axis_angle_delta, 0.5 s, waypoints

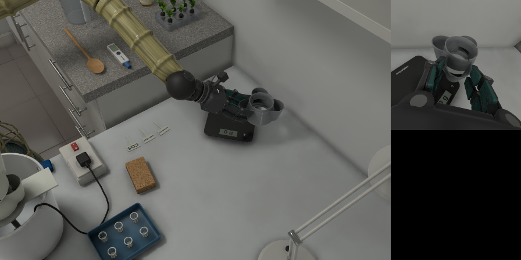R 868 -772 142, 73 -38 -57, -45 -89 1, 54. Camera 286 -1334 1023, 36 51 -78, 81 -58 0

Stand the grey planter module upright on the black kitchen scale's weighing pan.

position: -1.6 8.2 -6.0; rotation: 0.02 -0.01 1.00 14.3; gripper: 4.8
